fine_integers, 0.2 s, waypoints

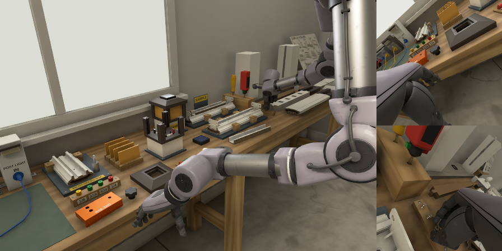R 384 -641 776, 1 -3 -100, 25 -97 3, 13, tips 15 33 125, 22 61 126, 5 61 125, -11 40 66, -27 37 59. L 356 355 745, 0 0 -100, -100 0 0, 96, tips 15 12 123, 26 -105 124, 5 -106 125, -16 -106 122, -40 -102 103. Base. Camera -19 795 1264, 50 -78 -37, -85 -53 -4
38355,-64053,77626,30816,3992,30,1294,1496,3287,12454,2164,6063,12568,500,6101,12525,-1131,4012,6573,-2698,3728,5899,35637,35521,74509,-22216,22208,0,9600,1501,1197,12309,2592,-10541,12444,500,-10617,12530,-1611,-10633,12168,-3972,-10201,10319,0,0,0

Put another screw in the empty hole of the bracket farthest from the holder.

38355,-64052,77526,30817,3987,28,359,1496,3787,12454,2064,5463,12568,500,5601,12525,-1135,4016,6562,-2725,3723,5871,35635,35520,74512,-22213,22207,-2,9600,1500,1194,12310,2592,-10540,12445,500,-10616,12531,-1611,-10632,12168,-3972,-10201,10319,-4,-14,5
